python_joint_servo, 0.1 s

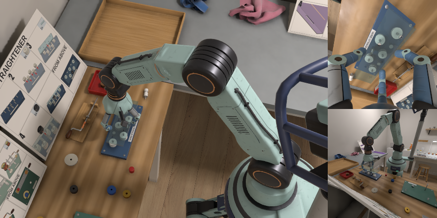R joints 30 23 102 8 46 -21, 412 -240 65, 1 0 -100, 97 -24 1, 69, tips 0 -49 146, 34 21 146, -34 19 146. Torso joints 209. Base. Camera 327 500 1242, -5 -55 -83, -100 2 4
arm.servo_j([0.516, 0.404, 1.778, 0.135, 0.797, -0.360])
arm.gripper.move(0.069)
arm.move_thumb(0.000, -0.049, 0.146)
arm.move_index(0.034, 0.021, 0.146)
arm.move_middle(-0.034, 0.019, 0.146)
torso.move(0.209)
base.move(0.000, 0.000, 0.000)

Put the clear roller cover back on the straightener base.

arm.servo_j([0.509, 0.403, 1.783, 0.125, 0.787, -0.356])
arm.gripper.move(0.054)
arm.move_thumb(0.000, -0.035, 0.145)
arm.move_index(0.029, 0.011, 0.144)
arm.move_middle(-0.032, 0.012, 0.145)
